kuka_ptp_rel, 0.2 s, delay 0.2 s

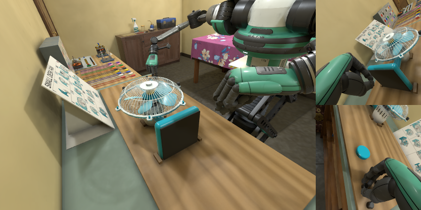R joints 116 105 -127 99 120 -55 -72, 364 -464 850, 2 2 -100, 63 77 3, 8, tips 15 33 125, 24 56 126, 6 57 126, -10 41 66, -21 39 60. L joints 82 76 -75 110 116 -35 -33, 525 196 1035, 25 -33 -91, -57 71 -41, 0, tips 15 -40 124, 17 -52 125, 6 -44 68, -10 -41 60, -21 -40 55. Torso joints 258. Base. Camera 773 372 1246, -36 -74 -57, -87 49 -9

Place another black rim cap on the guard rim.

R: PTP_REL {A1 -0.25, A2 0.39, A3 1.61, A4 1.42, A5 -1.07, A6 -0.67, A7 1.95}
R: GRIP(0.0)
R: SET_thumb({thumb_x 0.1, thumb_y 1.7, thumb_z -1.3})
R: SET_index({index_x -1.1, index_y -1.4, index_z -0.4})
R: SET_middle({middle_x 0.0, middle_y -1.6, middle_z -0.5})
R: SET_little({little_x 0.8, little_y 0.0, little_z -1.2})
